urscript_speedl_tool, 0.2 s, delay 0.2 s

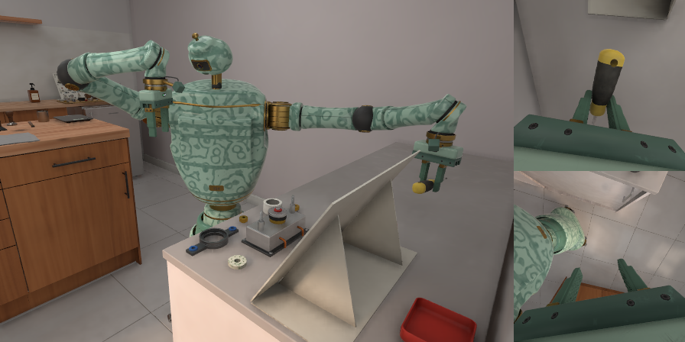R -293 197 945, 0 100 1, -22 1 -98, 65. L 499 314 830, -1 100 0, -63 0 78, 28. Base. Camera 447, 1 32 95, 100 -2 0

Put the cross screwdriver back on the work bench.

speedl(in_tool([0.000, 0.000, 0.000, 0.00, 0.00, 0.00]), a=5) # right
rq_move(105) # right
speedl(in_tool([0.000, 0.000, 0.000, 0.00, 0.00, 0.00]), a=5) # left
rq_move(255) # left
set_base([-0.008, 0.012, -0.04])
